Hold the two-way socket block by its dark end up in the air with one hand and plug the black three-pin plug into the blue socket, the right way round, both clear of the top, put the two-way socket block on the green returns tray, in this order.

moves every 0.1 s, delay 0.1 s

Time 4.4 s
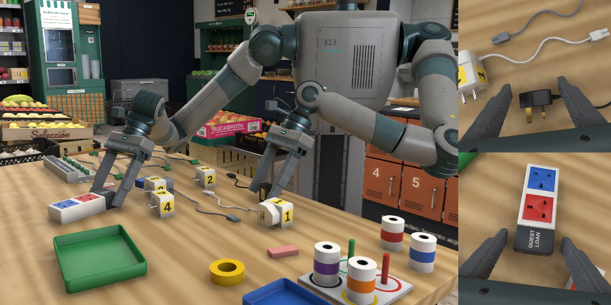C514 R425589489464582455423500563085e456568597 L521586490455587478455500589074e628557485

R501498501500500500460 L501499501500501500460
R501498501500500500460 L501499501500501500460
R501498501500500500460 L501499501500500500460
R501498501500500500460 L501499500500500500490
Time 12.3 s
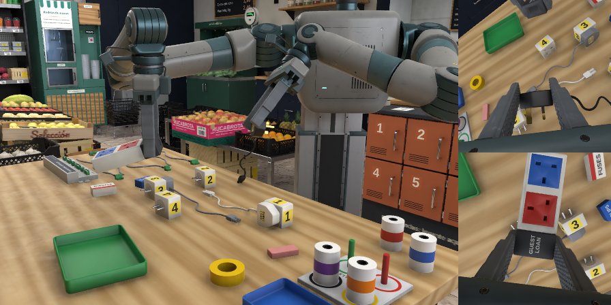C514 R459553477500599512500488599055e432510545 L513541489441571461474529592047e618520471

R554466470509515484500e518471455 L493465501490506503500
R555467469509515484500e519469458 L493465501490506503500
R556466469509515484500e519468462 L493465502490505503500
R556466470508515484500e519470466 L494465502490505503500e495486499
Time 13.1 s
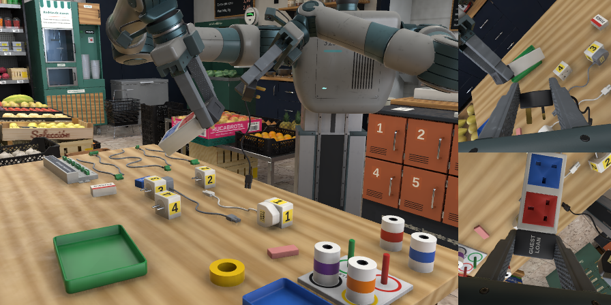C514 R494531456543587524524463590055e443493520 L508518490432558454483548586047e615505469

R549465483509515484500 L494477492492504502500
R547465487509515484500 L494481489493504502500
R545465491509515484500 L494486486494503502500
R543465495509515483500 L494491482494503502500
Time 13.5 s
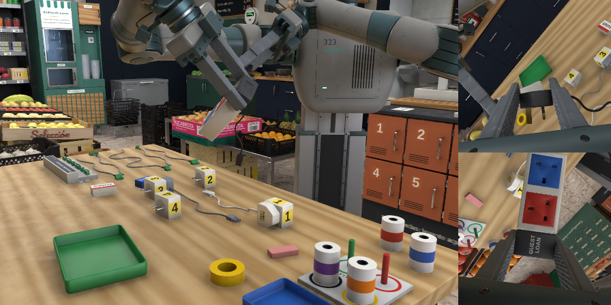C514 R511520449562575523531449580055e448492513 L505510487429552453486555582047e616499468

R540465499509515483500 L494495479495503502500
R538465501509515484500 L495499477495503502500
R531470504507512486500 L497501477496502501500
R524477504506509489500 L500502478496502501500
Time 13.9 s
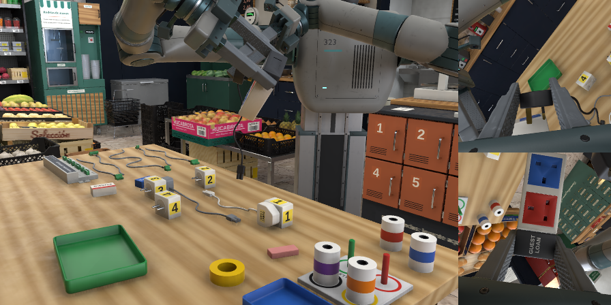C514 R524509447579559517534436569055e447494514 L502508480426548453488559580047e619499467

R514486504503506493500 L503501480
L506502482498501501500
L509503486
R501498502 L511503490
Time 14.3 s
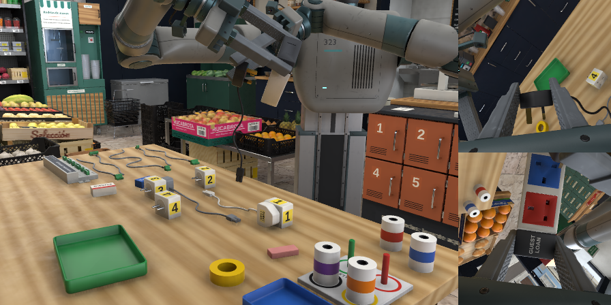C514 R530503448585550513533429563055e445495516 L502509473425546452488562578047e624501466

L512503495
L512503497
L509502499
hold
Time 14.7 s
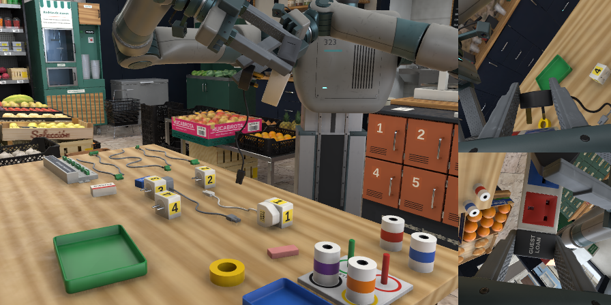C514 R530503448586550512532429563055e445495516 L505511470425545452488562577047e629503465

hold
hold
hold
hold
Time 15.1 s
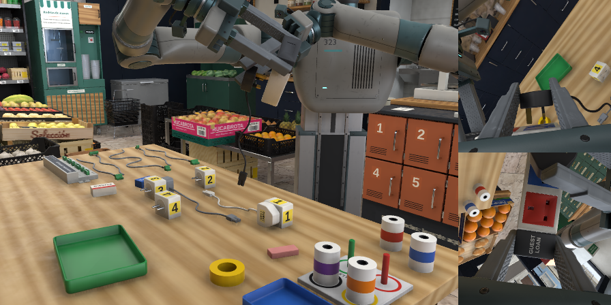C514 R530503448586550512532429563055e445495516 L507511469425545452488562577047e630503465

R502499502 L502498502
hold
R502499502
hold
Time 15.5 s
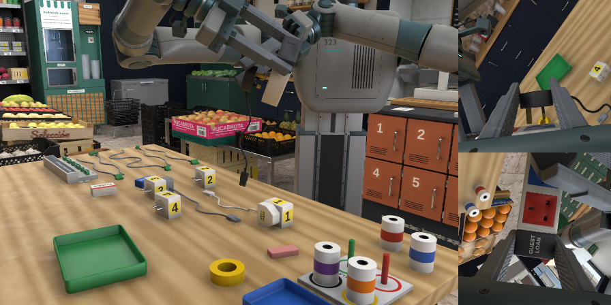C514 R530503448586550512532429563055e445495516 L507511469425545452488562577047e630503465

hold
hold
hold
hold
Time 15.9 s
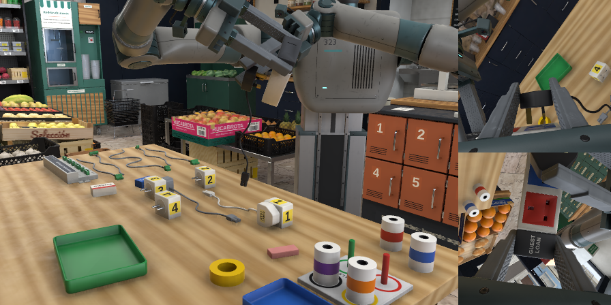C514 R530503448586550512532429563055e445495516 L507511469425545452488562577047e630503465

L501499501
L502500501500500501500
L503501500500500502500
L505502500
L506502500499500502500
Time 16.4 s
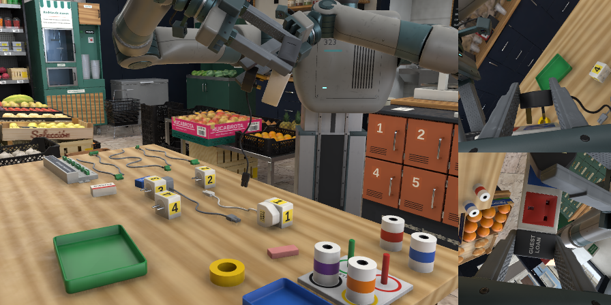C514 R530503448586550512532429563055e445495516 L507512469424545452488562577047e630504465

L507501501
L508501501
L508501501
L508501500
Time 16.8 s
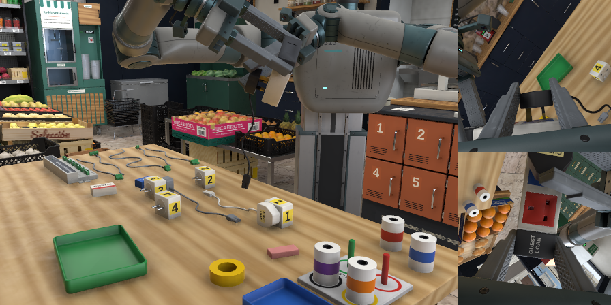C514 R531503448586550512532429563055e445495516 L509513469424543452487563577047e632506464

L509501500
L508501500
R501498501501499501500
hold
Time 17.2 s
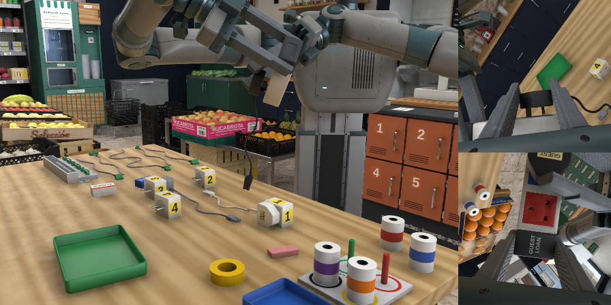C514 R531503448586550511532429563055e445495517 L511513469423543452487562577047e635507464

R501498502500500500500 L501499501500500500500
hold
hold
hold
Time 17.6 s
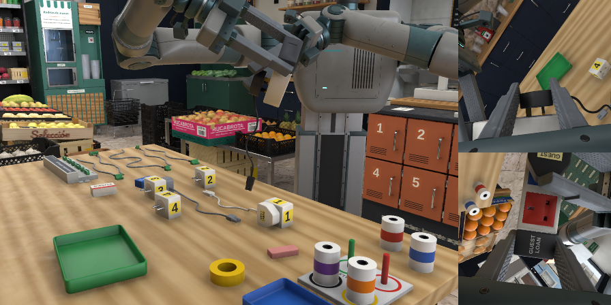C514 R531503448586549511533429563055e445496517 L511513469423543452487562577047e635507464

hold
hold
hold
hold
hold
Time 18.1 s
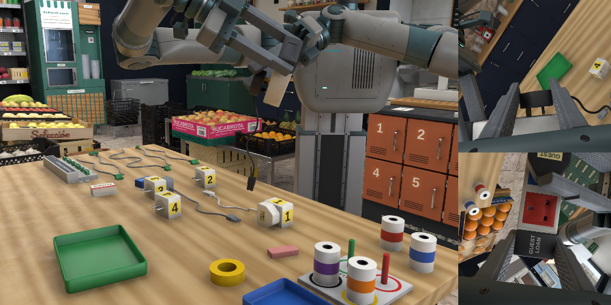C514 R531503448586549511532429563055e445496517 L511513469423543452487562577047e635507464

hold
hold
R501499501 L501499501500500500540
L501499501500500500540
L501499501500500500540
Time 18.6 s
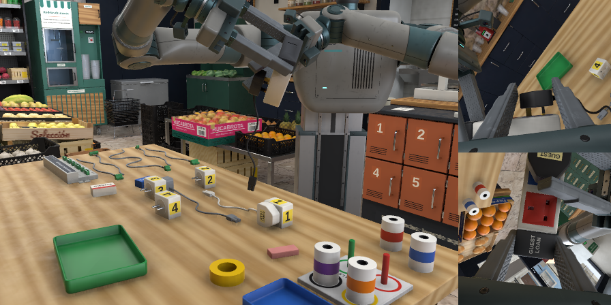C514 R531503448586549511532429563055e445496517 L511513469424543452487562577070e635507464

L501498502500500500540
L501498502500500500533
hold
R502498502500499501500 L504497503
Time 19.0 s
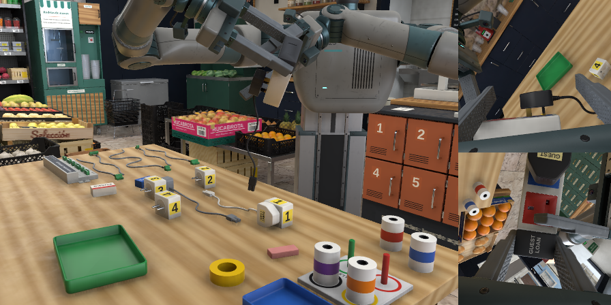C514 R531503448586549511532429563055e445496517 L511513469424543452487562577128e635507464

R503498502499498502500 L508493505499499502500
R505498503498497503500 L515490508496499500500
R506498504498496505500 L521489511492502496500
R507497505497495506500 L524488511489505491500
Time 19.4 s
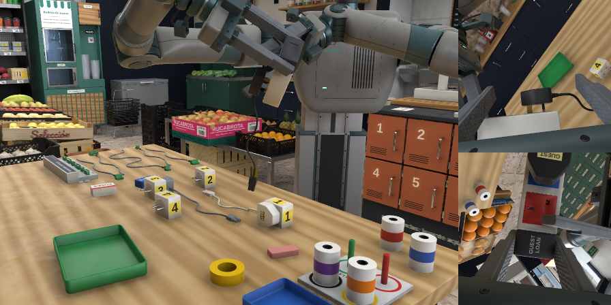C514 R532503448585551512532431565055e445495516 L514511470424542451486564576128e636506464

R507497505496494507500 L524490510487508488500
R508497504496493507500 L521491507486508486500
R507498504496493506500 L518493506486509485500
R507498504496494506500 L515494504486508484500
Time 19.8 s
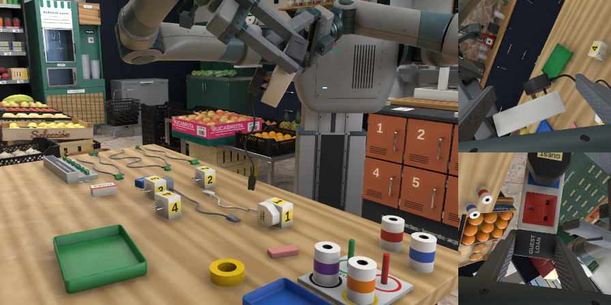C514 R534503449580558516533436570055e448492513 L521508473425544450501576565128e641497463

R507499505496494506500 L512495503486508484500
R507499506496494507500 L509497502486507483500
R507498506497494507500 L506498500486506483500
R507498505496494507500 L503500499486506483500
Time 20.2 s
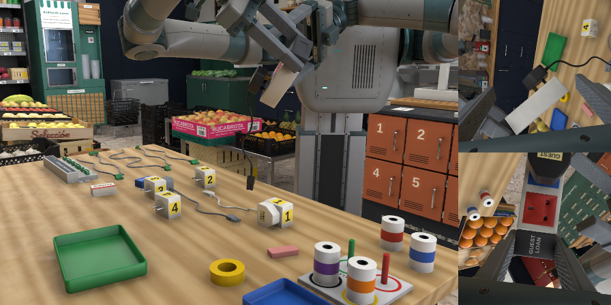C514 R535503451574565519532442575055e450490510 L524507473429549449522584550128e643485463

R507499505496494506500 L501502497487506483500e491468506
R506499506496493506500 L499504496487505482500
R506499506496493507500 L497506495487505482500
R506499506497493507500 L495508493487504482500
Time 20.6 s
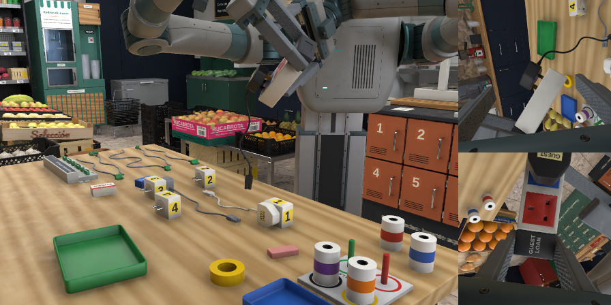C514 R537503452568571521530448580055e453487507 L524508472436554445542584535128e640473465

R506500506496494507500 L495509492488504482500
R506500505496494506500 L494511490488503481500
R506500506496494506500e507489495 L494512489488503481500
R506500506496494507500e507486496 L493514488488502481500
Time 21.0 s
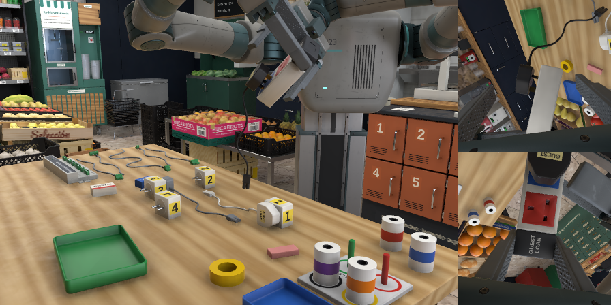C514 R539503453560577522528454584055e455484505 L522512469446558440560577520128e633465468

R505500506496494507500e508484495 L494514487489502482500
R505500506496494507500e507487496 L494512487491500487500
R504500505497495505500e506491496 L496509489494498493500
R504500504498497504500 L497506492496498499500
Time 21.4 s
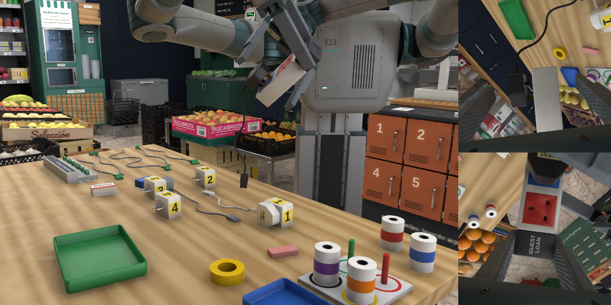C514 R540504455553582522525460588055e457479504 L519517464456560433574566510128e624460471

hold
R502499502500499501500
hold
L501499502500500500460
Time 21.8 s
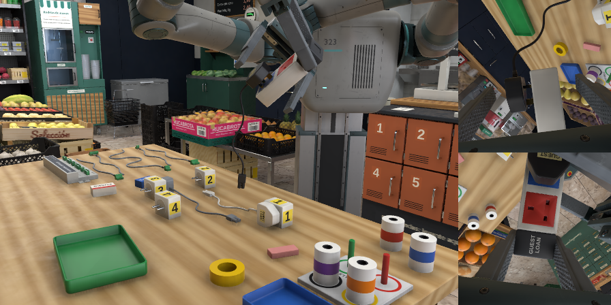C514 R541504455550583522524462589055e458478503 L518518462457558431574567510128e622461472

L501499502500500500460
L501499501500500500460
L501499501500500500460
L501499501500500500460
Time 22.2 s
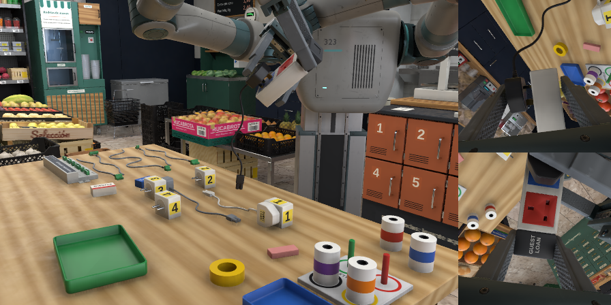C514 R541504456551583523524461589055e458478503 L518518462457558431574567510070e621461472

L501497501500500500460
L500497501500500500460
L500497501500500500460
L500497501500500500460
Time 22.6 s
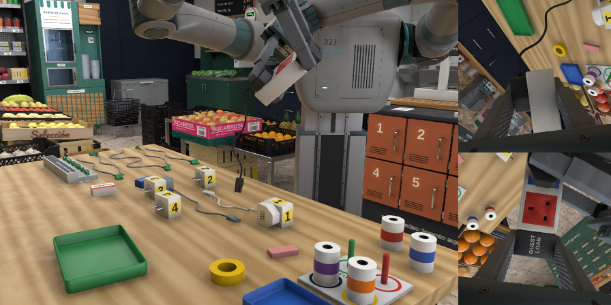C514 R541504455550584523523461589055e459477503 L519518462457558431574567510056e622461472

hold
hold
hold
hold
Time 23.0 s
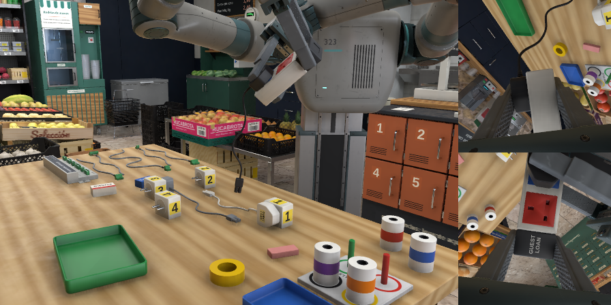C514 R541504455550584524523461589055e459477503 L518518462457558431573567510056e621461472

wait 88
L501499501500500500500
hold
hold
hold
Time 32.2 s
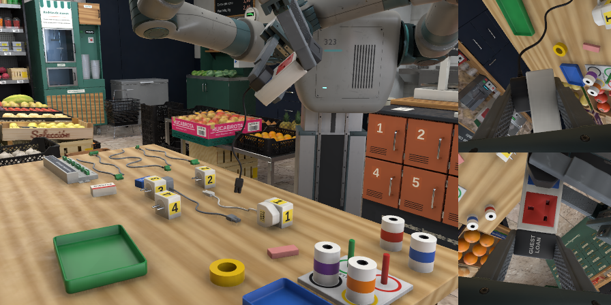C514 R541504455550584523523461589055e459477503 L519518462457558431573567510056e621461472

hold
L501499501
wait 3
L501498501500500500540
L501498501500500500540
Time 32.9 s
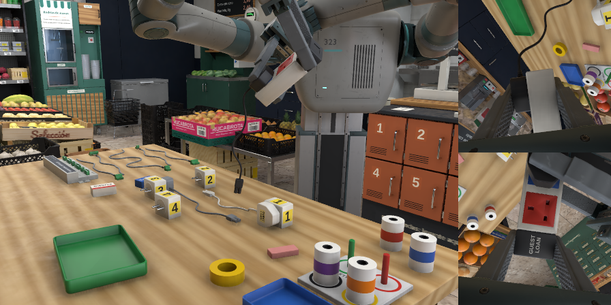C514 R541504455550584523523461589055e459477503 L519519462457558431573567510056e622461472

L501499502500500500531
L501499502
hold
hold
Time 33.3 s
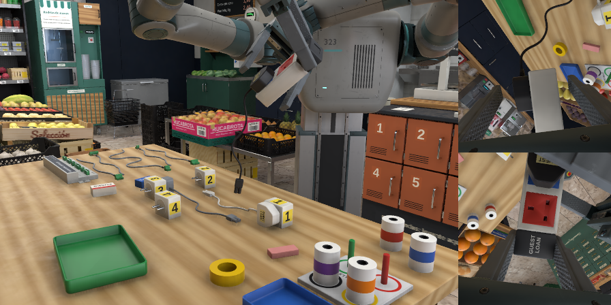C514 R541504455551583523524461589055e458478503 L519519462457558431574567510105e621461472

L503496504
L507489512
R500499501500499501500 L512481521500501499500
R496499500499497501500 L517474529
R490501499497494501500 L521473530501501499500
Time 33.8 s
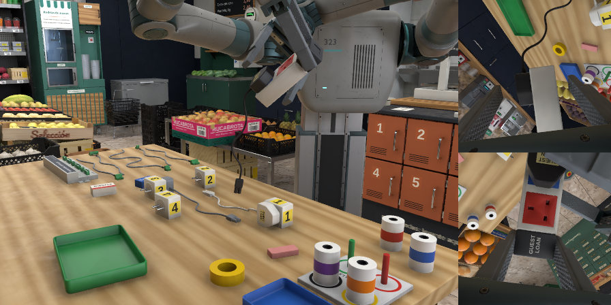C514 R541504455550583523523462589055e458478503 L521515466457558431574567510105e622459472

R482503497495491501500 L523478524504501499500
R474506494494487502500 L525486513507502498500
R467508492492483502500e498495503 L526495501510503497500
R462509490491480503500e497494505 L526501492512504496500
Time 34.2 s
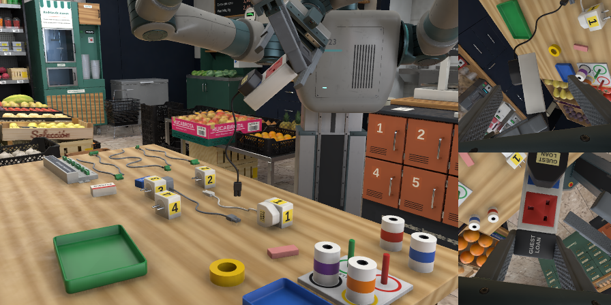C514 R534506454547585524513467594055e458478504 L528508473457562435575565512105e627453473

R458509490490479503500e497495504 L527504488514504496500
R457509490490478503500e497498504 L526504487514504496500
R457509490490478503500e497494505 L525504488514504496500
R457509489490478503500e497488507 L522503489512504496500
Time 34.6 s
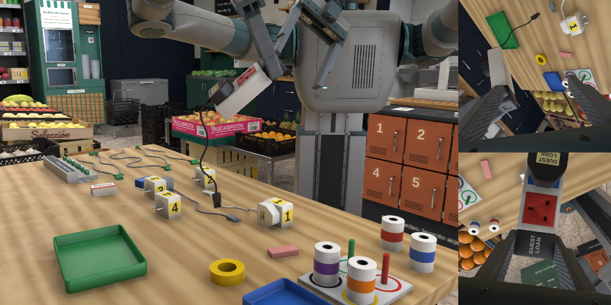C514 R520510450539589524490478597055e456477505 L537510469457573447579559518105e641455470

R457509489490478503500e497486508 L518503492509504497500
R457509489489478503500e497486507 L513502495506503498500
R457509489489478503500e497490506
R456509489489478503500e497495504
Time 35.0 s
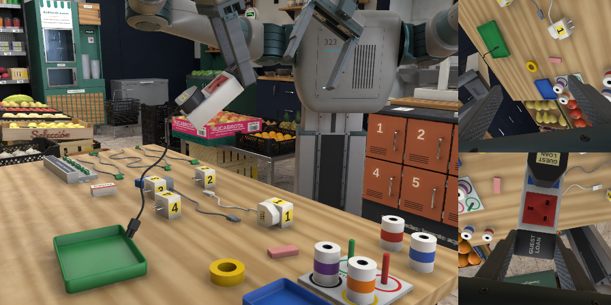C514 R505513446530593522465489593055e455473508 L542511465458580457582554520105e650458468

R457509489490477503500e498496504
R457509488490477503500e498495505
R458509488489478503500e496497505
R458508487489478503500
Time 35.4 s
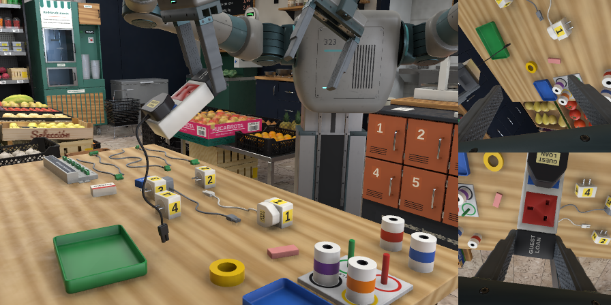C514 R490517442523596518442498581055e453471510 L542511465458580458582553520105e651459468

R458509488489478503500
R458509488489478503500
R458509488489478502500
R458508488489478502500
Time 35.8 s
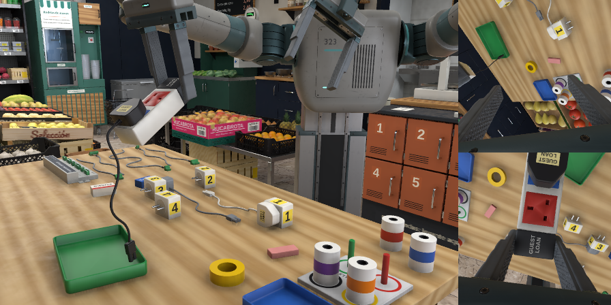C514 R475521438516598511423506564055e451472513 L542511465458580458582553520105e651459468

R458508488489478503500
R459509488489478503500
R460511488489478503500
R461513489489478503500
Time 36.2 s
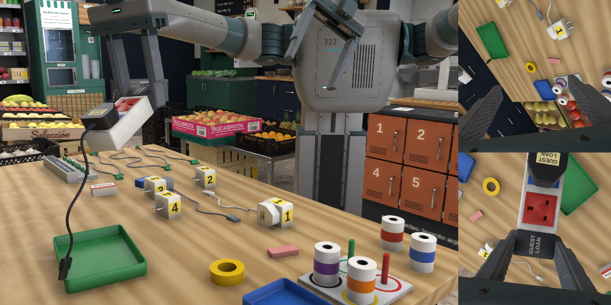C514 R461524434512599503409510541055e448474515 L542511465458580458582553520105e651459468

R464517490489478503500
R467521492490478503500
R471527494490479502500
R474531495490480502500
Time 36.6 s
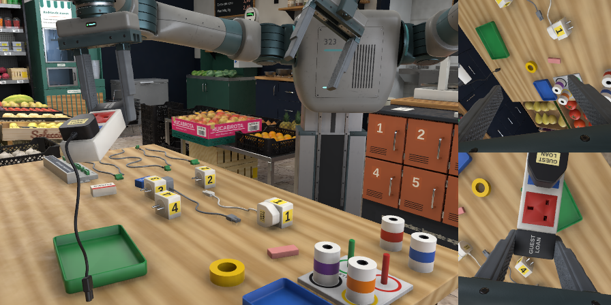C514 R448531430510599494402511515055e445478518 L542511465458580458582553520105e651459468

R477537497490480502500
R480541499489480502500
R483546502490480502500
R486550504490481502500
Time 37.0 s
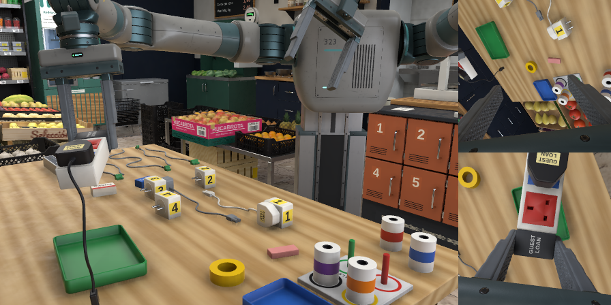C514 R440544429510598486401509490055e441485523 L542511465458580458582553520105e651459468

R489555505490481502500
R493559506491482502500
R495560507491483501500
R497554507492485501500
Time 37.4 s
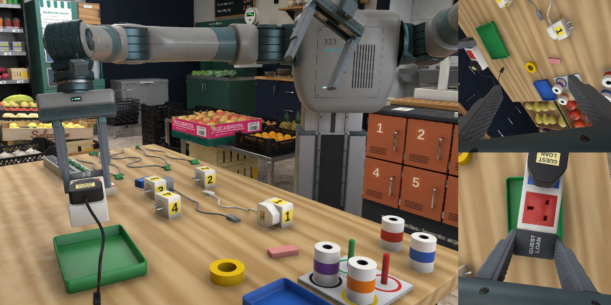C514 R437561430512597479405505470055e437494530 L542511465458580458582553520105e651459468

R498542507494488501500
R500528505496492501500
hold
R501504502
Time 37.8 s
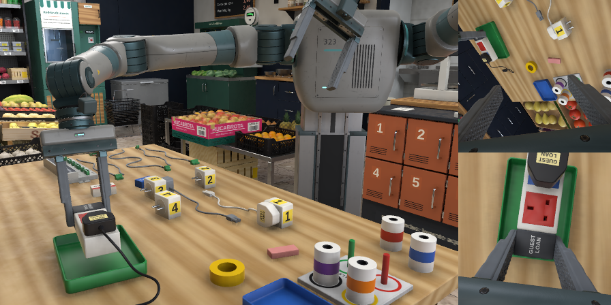C514 R435578432514596474411501455055e435501534 L542511465458580458582553520105e651459468

hold
R501498502499500499500
R501498501
hold
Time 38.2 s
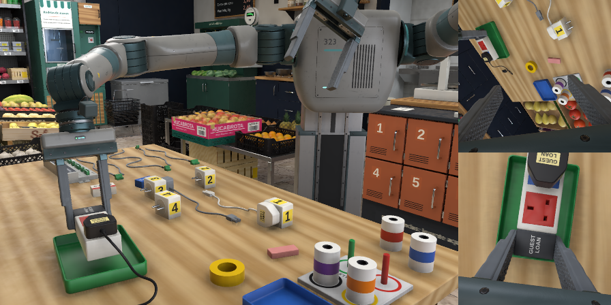C514 R435579432514595473411501455055e435502535 L542511465458580458582553520105e651459468

R501498501499500500500
hold
hold
hold
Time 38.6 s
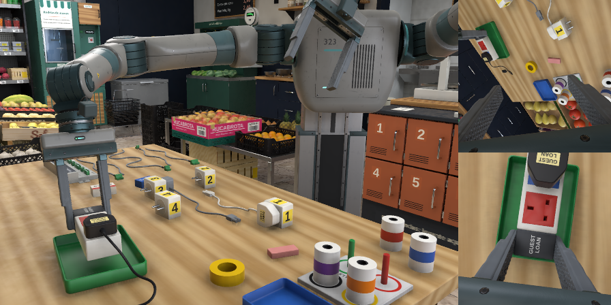C514 R435579432514595473411501455055e435502535 L542511465458580458582553520105e651459468

hold
hold
hold
hold
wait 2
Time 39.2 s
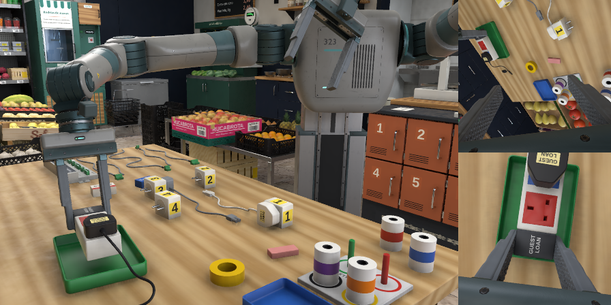C514 R435579432514595473411501455055e435502535 L542511465458580458582553520105e651459468

hold
hold
hold
R502498501
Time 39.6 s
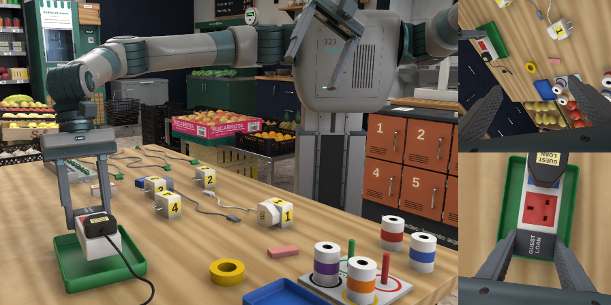C514 R435579432514595473411501455055e435502535 L542511465458580458582553520105e651459468

R502503501
R501508501
R501514501
R501517501
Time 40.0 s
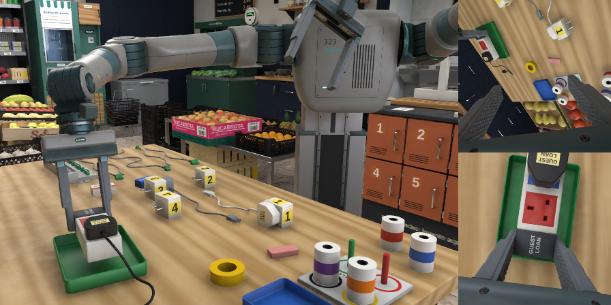C514 R435581432514595473411501455055e435503535 L542511465458580458582553520105e651459468

R501517501
R501515501499500500500
R501510501
R501507501
